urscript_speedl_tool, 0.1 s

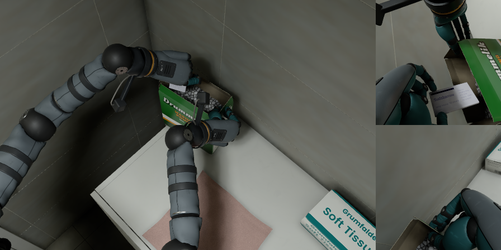R 73 950 517, 6 59 81, 93 25 -26, 5, tips 15 32 123, 21 51 126, 5 53 124, -13 50 122, -28 49 109. L -41 854 581, 14 76 63, -95 -8 31, 25, tips 16 -20 107, 17 -73 108, 6 -45 63, -10 -43 56, -22 -41 51. Camera 1166, -2 89 45, 100 3 0

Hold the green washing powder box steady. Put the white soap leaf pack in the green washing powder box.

speedl(in_tool([0.000, 0.000, 0.000, 0.00, 0.00, 0.00]), a=5) # right
rq_move(255) # right
set_thumb([0.000, 0.000, 0.000]) # right
set_index([0.000, 0.000, 0.000]) # right
set_middle([0.000, 0.000, 0.000]) # right
set_ring([0.000, 0.000, 0.000]) # right
set_little([0.000, 0.000, 0.000]) # right
speedl(in_tool([-0.082, -0.034, 0.066, 0.04, -0.23, 0.52]), a=5) # left
rq_move(229) # left
set_thumb([0.000, 0.000, 0.000]) # left
set_index([0.000, 0.000, 0.000]) # left
set_middle([0.000, 0.000, 0.000]) # left
set_ring([0.000, 0.000, 0.000]) # left
set_little([0.000, 0.000, 0.000]) # left
